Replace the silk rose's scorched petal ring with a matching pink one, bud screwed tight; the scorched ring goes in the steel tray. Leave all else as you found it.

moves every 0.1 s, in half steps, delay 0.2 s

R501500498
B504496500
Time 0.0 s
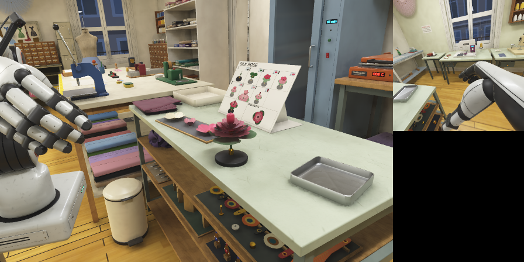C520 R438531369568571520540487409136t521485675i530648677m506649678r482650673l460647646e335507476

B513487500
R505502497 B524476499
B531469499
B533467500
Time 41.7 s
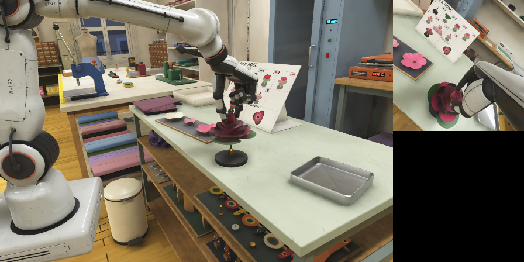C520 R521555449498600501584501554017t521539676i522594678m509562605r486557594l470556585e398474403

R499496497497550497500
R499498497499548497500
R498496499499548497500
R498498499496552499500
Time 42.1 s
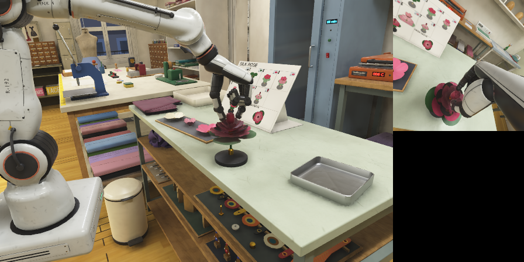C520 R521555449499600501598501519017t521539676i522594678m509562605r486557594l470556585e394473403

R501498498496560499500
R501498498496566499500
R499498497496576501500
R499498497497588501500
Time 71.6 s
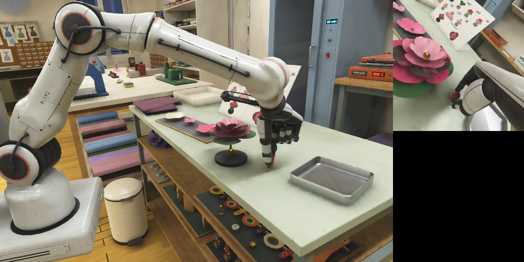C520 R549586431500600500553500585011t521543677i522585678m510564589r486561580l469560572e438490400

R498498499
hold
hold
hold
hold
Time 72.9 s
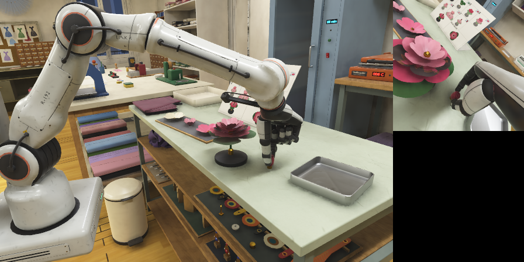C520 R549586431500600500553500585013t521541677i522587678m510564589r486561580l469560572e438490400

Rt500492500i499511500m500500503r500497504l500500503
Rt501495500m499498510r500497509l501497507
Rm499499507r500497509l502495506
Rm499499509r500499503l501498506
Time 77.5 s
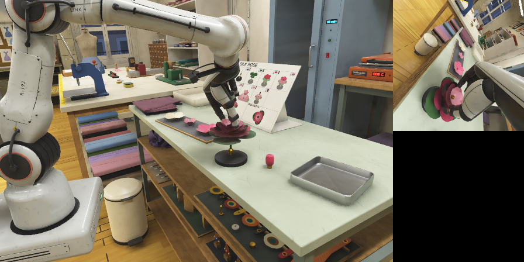C520 R518559448531594512463500593038t521525677i521606678m509562605r486557593l470556584e414478402

Rt501516498i501486498m500500495r500500496l501501496
R498496499r500500496
R498492499m500500496r500501496l500501497
R498484499m500500496r499501496l500501497
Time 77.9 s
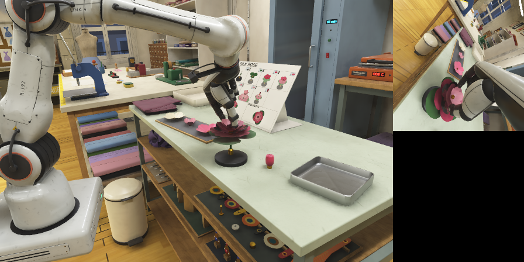C520 R518559448531594512463500593036t521526677i521606678m509561598r486557588l470556579e414478402

R498476499
R499466496m500501496r499501497l500501497
R503452490500502500500
R512454470500508500500
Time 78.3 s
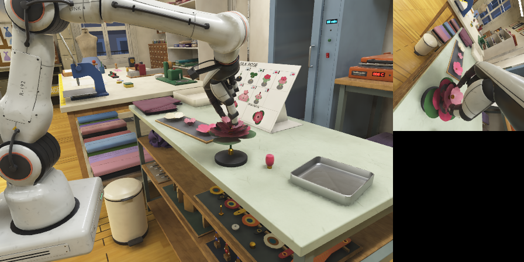C520 R518556448531594512463500593036t521526677i521606678m509561593r486557583l470558575e413478402

R524468440500514500500m500502498r500502498l500501499
R533492418500518500500
R538516409500522500500
R540534410500524500500t500515498r500502499
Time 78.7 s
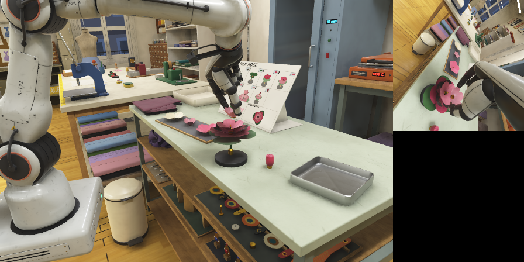C520 R522548439532594510470500595037t521527677i521606678m509564589r486559580l469559573e414478400

R536546415500526500500
R532558420498526499500
R531566426496526499500
R528576433498526499500
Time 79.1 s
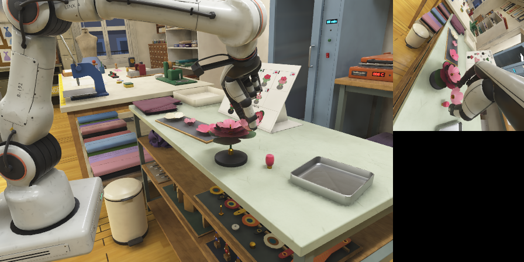C520 R531556419532594505488499599037t521527677i521606678m509564589r486561579l469559572e418479396

R522582444498524499500
R517588455496520499500
R509582471497516497500
R503564484499512497500
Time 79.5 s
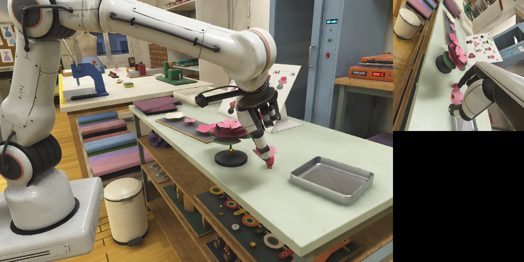C520 R537573405531595498507500600037t520527677i521606678m509564589r486561579l469559572e424482392

R500542494499508497500
R498528499
R497514501
R496506501
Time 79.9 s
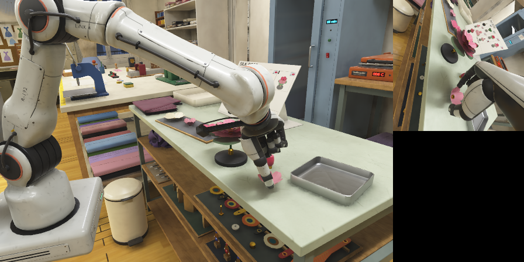C520 R539586402531595495515500599037t520527677i521606678m509564589r486561579l469559572e426483391

hold
hold
hold
hold
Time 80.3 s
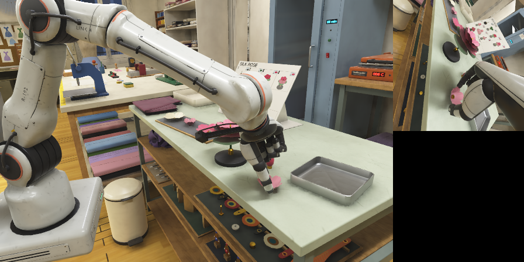C520 R539587402532595495514501599039t521525677i521606678m509564589r486561579l469559572e426483391

Rt501507499i501492499
Rt500499500i500499500
Ri500501500
Rt500499500i500502500
Rt500499500i500502500
Rt500498500i500503500
Rt500494500i500506500m500498506r500498505l501498503
Ri500505500m500497510l500498504
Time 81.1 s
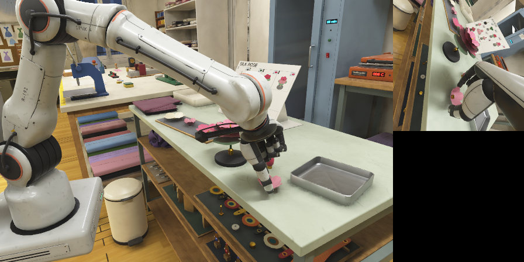C520 R539587402532595495514501599042t521524677i521609678m509564589r486561579l469559572e426483391

Rt500497500m500497511r500497509l501497508
Rt501500500m500500509r500499506l500499505
Rt501500500m500501506r500500505l501500503
Rr500500503l501500502
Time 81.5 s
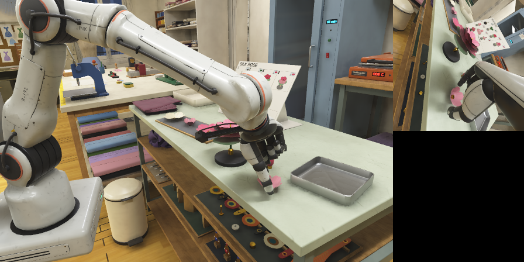C520 R539587402532595495514501599047t521519677i521614678m509561601r486558588l469556580e426483391

R498488499m500500502r500500503l501500502
R498472499r500500503l500500502
R496446505t500497500i500503500r500499502l500500502
R491422514500502500500r500499502
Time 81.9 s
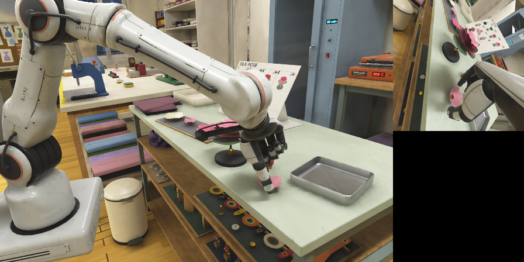C520 R539585402532594495515501599047t521519677i521614678m509562605r486558592l470556582e425483391

R486408529500504500500t500495500i500505500l501499501
R479408546500504500500t500496500l501499501
R473414563500504500500t500495500i500504500
R467424574500506500500t500496500i500504500
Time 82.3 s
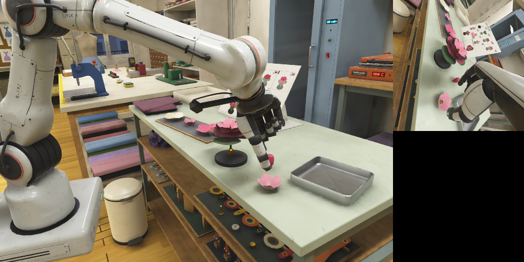C520 R536567408533594494517501599055t521514677i521619678m509562605r486557594l470555584e416478395

R464436579500506500500t500495500i500505500
R462446584502504501500t500496500i500505500
R458458589502504501500
R456468595501504498500
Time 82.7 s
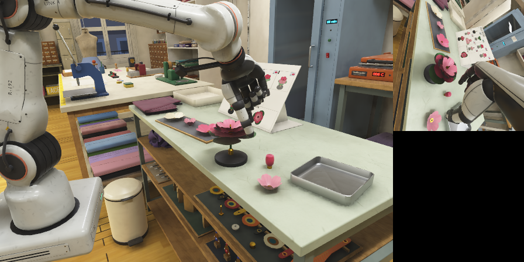C520 R529552426532594492521501598063t521509677i521624678m509562605r486557594l470555584e404475399

R457486591501504498500
R463508581502504501500
R474522555
R486528529503500499500
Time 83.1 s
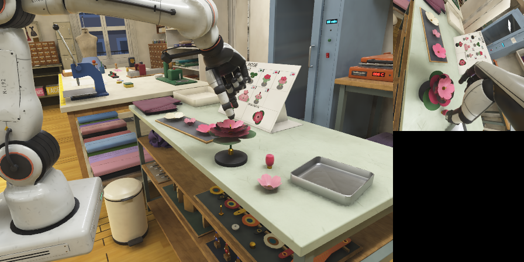C520 R520549445532594491525501597064t521508677i521626678m509562605r486557594l470555584e395473401

R495522509503500499500
R497516501
R499506497
R499502497
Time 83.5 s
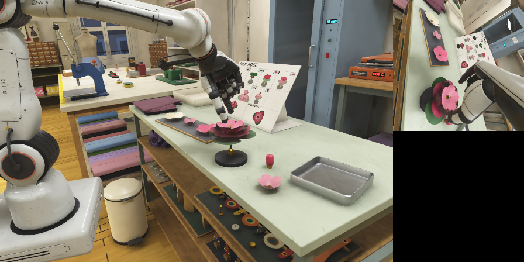C520 R518554450533594491525501597064t521508677i521626678m509562605r486557594l470555584e394473402

hold
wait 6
R501500498
hold
hold
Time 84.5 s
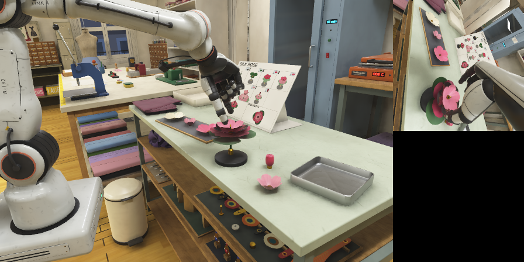C520 R518554450533594491525500597064t521508677i521626678m509562605r486557594l470555584e394473402

hold
R500512500500502500500
R499526502500504500500
R499532502500504500500
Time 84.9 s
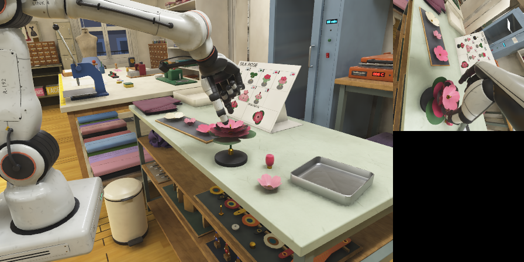C520 R519555449533594491525500597064t521508677i521626678m509562605r486557594l470555584e394473402

R498524499t500502500i500499500
R499516497t500504500i500497500
R499508497
Rt500504500i500497500
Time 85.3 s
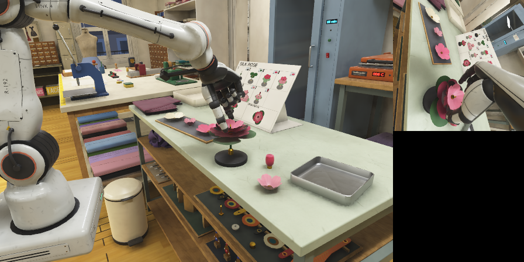C520 R519562450532594491528500596062t521510677i521625678m509562605r486557594l470555584e396474402

R498500499t500503500i500497500
Rt500504500i500496500
hold
Rt500499500i500496500
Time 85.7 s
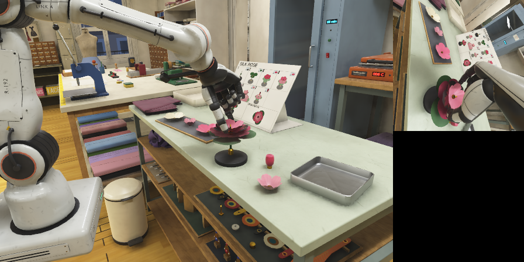C520 R519562450532594491528500596058t521513677i521622678m509562605r486557594l470555584e396474402

Rt500498500
Ri500496500
Ri500496500
Ri500496500
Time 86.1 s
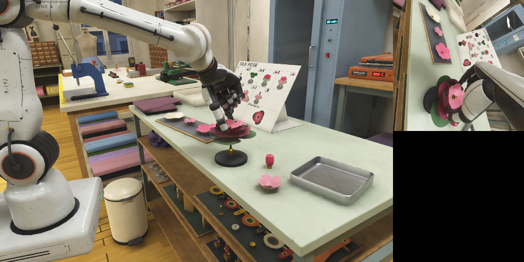C520 R519562450532594491527500596057t521512677i521619678m509562605r486557594l470555584e396474402

Rt501504500i501498500r500500499
Rt500510500i501493500m500500496r500500496l500501497
Rt501515499i502488499m500499495l501500496
Ri501487499r500500496l501501496
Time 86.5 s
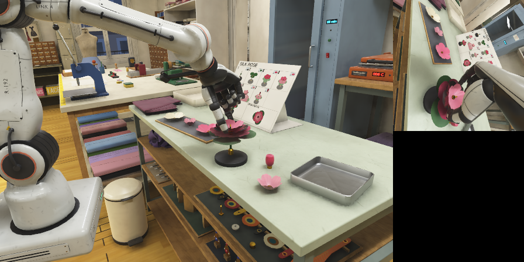C520 R519562450532594491527500596056t521512677i521618678m509562604r486557593l470555584e396474402

Rt501515499i501485499m500500495r500500496l501501496
Rm500500495r500500496
Rm500500496r499501496l500501497
R501498498m500500496r499501496l500501497
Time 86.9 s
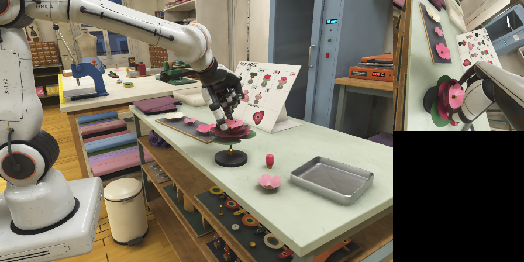C520 R519562450532594491527500596054t521514677i521617678m509561597r486557587l470557578e396474402

R501494498m500500496r500501496l500501497
R498488499
R498482499m500501497r500501497l500501497
R501474498
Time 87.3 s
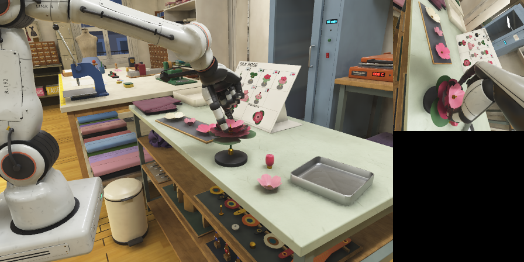C520 R519561450532594491528500596054t521514677i521617678m509561592r486558583l470558575e396474402

R504460499500498500500m500502498r499502498l500501498
R513452500500494500500
R541460503500490500500
R573476509502486501500m500501499r500502499
